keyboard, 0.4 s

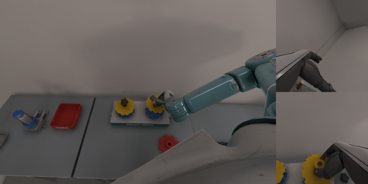R 100 546 380, -43 87 26, 52 0 85, 19, tips 15 22 124, 15 66 125, 7 45 63. L -492 405 49, -12 -13 98, 94 29 15, 96, tips 15 12 123, 21 -106 124, 4 -106 125. Base. Head -28 51. Camera 1547, 0 78 63, 100 0 0

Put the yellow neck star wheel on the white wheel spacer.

R> f11 w3 k1 q1 x15
